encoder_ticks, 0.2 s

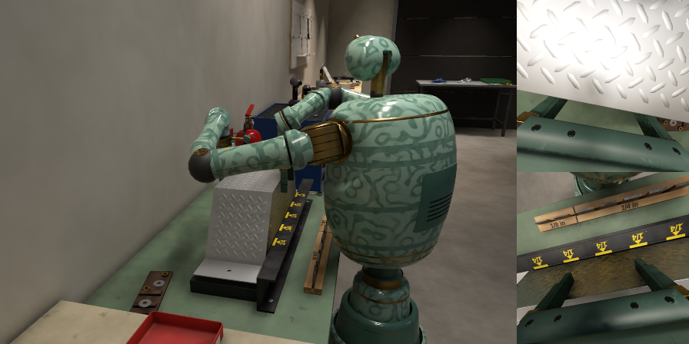R joints 111 -14 -96 95 132 -96 100, 300 139 218, -1 -2 -100, -59 81 -1, 110. L joints 77 50 -61 102 141 -135 137, 461 258 209, -16 -11 -98, -59 81 1, 110. Torso joints 311. Base. Camera -627 1023 667, 74 -60 -31, -63 -77 0
3311,1889,951,3134,3547,954,3189,110,2928,2618,1354,3206,3658,508,3606,110,311,0,0,2048

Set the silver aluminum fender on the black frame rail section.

3300,1887,947,3112,3537,953,3173,110,2916,2615,1356,3219,3659,527,3603,110,312,0,0,2048
